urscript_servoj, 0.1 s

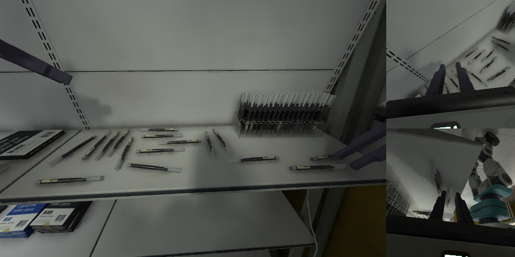R joints 96 54 -72 62 125 -112 97, 481 -311 1132, -17 62 -77, -96 -27 0, 24. L joints 101 82 -37 105 103 -103 12, 405 405 1314, 70 -23 -67, -31 -95 0, 30. Torso joints 374. Base. Head 13 31. Camera 158 20 1367, 84 20 -51, 23 -97 0
servoj([1.6697, 0.9472, -1.2590, 1.0757, 2.1834, -1.9544, 1.7000]) # right
rq_move(206) # right
servoj([1.7605, 1.4285, -0.6499, 1.8269, 1.7906, -1.7977, 0.2070]) # left
rq_move(196) # left
set_torso([0.374])
set_base([0.000, 0.000, 0.0000])
set_head([0.2296, 0.5403])

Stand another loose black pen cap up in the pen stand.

servoj([1.6430, 0.9576, -1.2590, 1.0939, 2.1783, -1.9349, 1.6836]) # right
set_base([0.000, 0.000, 0.0001])
